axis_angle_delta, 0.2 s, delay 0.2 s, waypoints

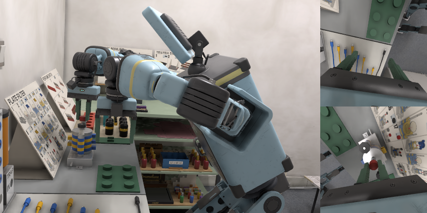R 557 -18 173, 0 0 -100, 97 -24 0, 24. L 441 273 186, 0 0 -100, -100 1 0, 88. Base. Camera 467 1206 484, -16 -97 -20, -99 14 9

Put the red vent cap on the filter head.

right position: -0.1 -0.1 -2.5; rotation: -0.29 0.14 -0.95 0.1; gripper: 1.6
left position: 0.0 0.0 0.0; rotation: -0.78 0.34 0.53 0.4
base: 0.0 0.0 0.0
